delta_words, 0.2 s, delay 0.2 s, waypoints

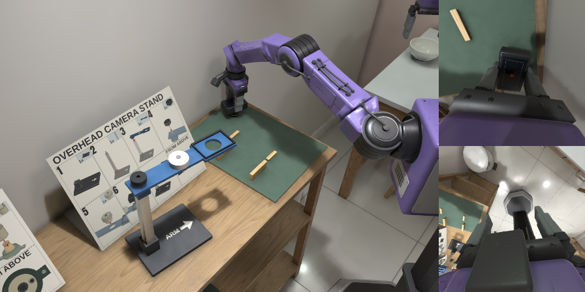R 618 639 1148, 0 100 0, 100 0 -6, 94. L 58 965 1222, 0 100 0, -46 0 89, 53. Camera 1024, 0 70 72, 100 0 0

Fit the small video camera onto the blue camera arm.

R down 1 cw 1 L right 1 up 34 tipaway 0 close 10
